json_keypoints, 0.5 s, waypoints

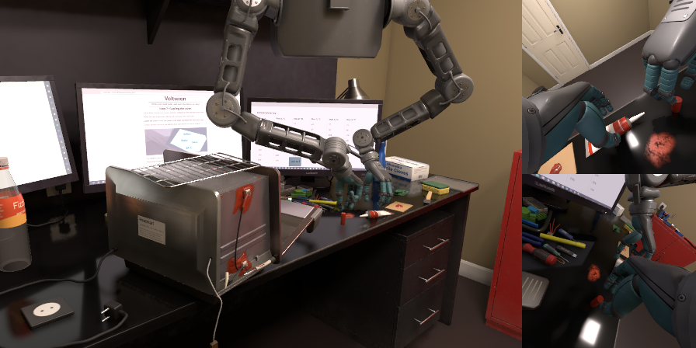R 91 70 67, 0 -2 -100, -57 82 -2, 25, tips 16 28 123, 23 68 125, 6 69 125, -10 40 66. L 29 195 62, 8 -14 -99, -88 -48 0, 45, tips 15 -18 124, 24 -78 125, 6 -78 125, -10 -41 66. Base. Camera 1364 -397 522, -96 14 -26, 14 99 2
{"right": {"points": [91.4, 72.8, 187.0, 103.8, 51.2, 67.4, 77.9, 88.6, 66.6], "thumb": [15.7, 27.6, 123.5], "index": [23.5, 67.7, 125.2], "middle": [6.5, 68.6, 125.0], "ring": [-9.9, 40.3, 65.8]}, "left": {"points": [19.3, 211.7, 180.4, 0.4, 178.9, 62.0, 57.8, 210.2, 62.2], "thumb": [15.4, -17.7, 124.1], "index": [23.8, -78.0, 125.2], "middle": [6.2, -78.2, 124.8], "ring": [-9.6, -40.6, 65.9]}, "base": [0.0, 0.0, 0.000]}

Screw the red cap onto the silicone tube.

{"right": {"points": [87.5, 68.7, 151.0, 99.8, 47.6, 31.4, 74.1, 84.0, 30.7], "thumb": [15.2, 26.7, 124.0], "index": [23.6, 67.7, 125.5], "middle": [6.5, 67.0, 125.2], "ring": [-9.9, 40.3, 65.2]}, "left": {"points": [26.2, 208.1, 137.0, 7.3, 176.0, 18.3, 64.4, 207.9, 18.6], "thumb": [15.4, -16.3, 124.1], "index": [23.8, -76.6, 125.2], "middle": [6.0, -76.9, 124.8], "ring": [-10.6, -40.4, 65.8]}, "base": [0.0, 0.1, 0.000]}
